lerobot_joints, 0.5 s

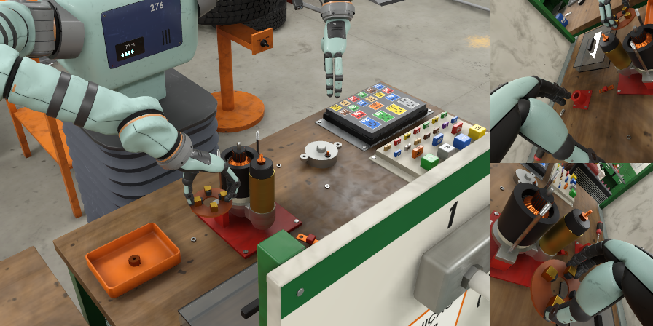R joints 108 63 -112 108 122 -27 -9, 481 -114 152, 1 0 -100, 42 91 0, 53, tips 13 5 105, 19 73 105, 3 68 105. L joints 130 87 -123 124 112 -40 26, 444 213 251, 0 0 -100, -77 64 0, 81, tips 13 10 103, 17 -90 104, 3 -89 105. Torso joints 278. Base. Camera 1133 -520 795, -64 48 -60, 62 79 -3
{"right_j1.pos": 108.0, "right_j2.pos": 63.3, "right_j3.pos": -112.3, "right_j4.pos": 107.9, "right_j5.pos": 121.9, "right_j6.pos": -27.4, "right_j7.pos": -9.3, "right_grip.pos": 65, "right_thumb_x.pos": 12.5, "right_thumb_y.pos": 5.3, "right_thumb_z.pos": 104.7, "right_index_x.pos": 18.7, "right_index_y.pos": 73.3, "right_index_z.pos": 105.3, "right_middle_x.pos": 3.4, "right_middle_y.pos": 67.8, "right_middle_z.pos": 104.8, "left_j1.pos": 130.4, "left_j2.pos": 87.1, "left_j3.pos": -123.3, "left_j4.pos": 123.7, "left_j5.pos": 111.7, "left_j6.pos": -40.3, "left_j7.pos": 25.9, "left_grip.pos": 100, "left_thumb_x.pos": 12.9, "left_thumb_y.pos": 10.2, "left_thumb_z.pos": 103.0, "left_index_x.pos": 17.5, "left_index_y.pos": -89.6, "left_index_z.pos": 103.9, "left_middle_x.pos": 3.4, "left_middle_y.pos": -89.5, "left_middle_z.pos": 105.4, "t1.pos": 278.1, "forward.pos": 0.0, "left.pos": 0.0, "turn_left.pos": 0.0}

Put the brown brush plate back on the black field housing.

{"right_j1.pos": 133.9, "right_j2.pos": 54.0, "right_j3.pos": -126.4, "right_j4.pos": 117.2, "right_j5.pos": 106.8, "right_j6.pos": -19.4, "right_j7.pos": 31.5, "right_grip.pos": 47, "right_thumb_x.pos": 14.7, "right_thumb_y.pos": 20.4, "right_thumb_z.pos": 103.7, "right_index_x.pos": 17.1, "right_index_y.pos": 59.7, "right_index_z.pos": 104.3, "right_middle_x.pos": 3.5, "right_middle_y.pos": 66.3, "right_middle_z.pos": 104.3, "left_j1.pos": 130.3, "left_j2.pos": 87.2, "left_j3.pos": -123.3, "left_j4.pos": 123.6, "left_j5.pos": 111.7, "left_j6.pos": -40.2, "left_j7.pos": 25.7, "left_grip.pos": 100, "left_thumb_x.pos": 12.8, "left_thumb_y.pos": 10.2, "left_thumb_z.pos": 103.0, "left_index_x.pos": 17.4, "left_index_y.pos": -89.5, "left_index_z.pos": 103.9, "left_middle_x.pos": 3.5, "left_middle_y.pos": -89.8, "left_middle_z.pos": 105.3, "t1.pos": 278.6, "forward.pos": 0.0, "left.pos": 0.1, "turn_left.pos": 0.0}
